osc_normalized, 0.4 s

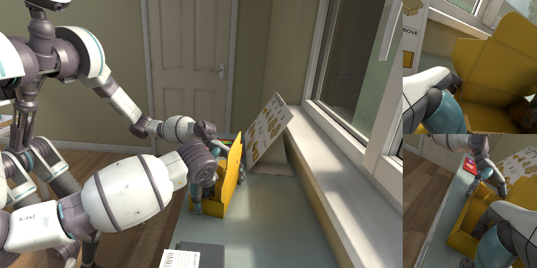R 704 -81 836, -1 -3 -100, 12 99 -3, 20, tips 23 32 150, 22 89 153, 9 55 79. L 726 109 833, 2 -82 -57, -100 -2 -1, 118, tips 23 6 153, 30 -136 149, 6 -129 154. Base. Camera 858 -682 1346, -24 89 -39, 96 27 1

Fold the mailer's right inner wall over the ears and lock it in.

[0.006, 0.040, -0.048, -0.066, 0.011, -0.008, 0.98, 0.000, 0.000, 0.000, 0.007, -0.045, -0.016, 0.000, 0.000, 0.000, 0.000, 0.000, 0.000, 0.000, 0.000, 0.000, -0.72, -0.011, 0.001, -0.005, 0.000, 0.000, 0.000, 0.000, 0.000, 0.000, 0.000, 0.000, 0.000]
